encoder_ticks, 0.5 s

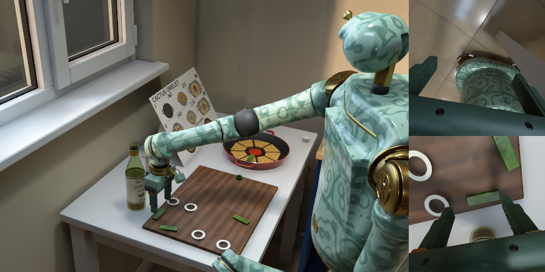R joints 64 19 -59 55 87 -105 87, 589 -209 821, -1 -1 -100, 43 90 -1, 70. L joints 7 -2 -12 98 40 -122 53, 377 165 709, 0 0 -100, 0 -100 0, 110. Torso joints 336. Base. Camera 442 931 1662, 1 -89 -46, -100 -4 4
2780,2267,1376,2670,3044,850,3036,70,2130,2021,1915,3160,2500,659,2656,110,336,0,0,2048

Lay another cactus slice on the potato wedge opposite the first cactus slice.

2786,2240,1375,2626,3022,879,3012,70,2130,2021,1916,3160,2501,660,2655,110,336,0,0,2048
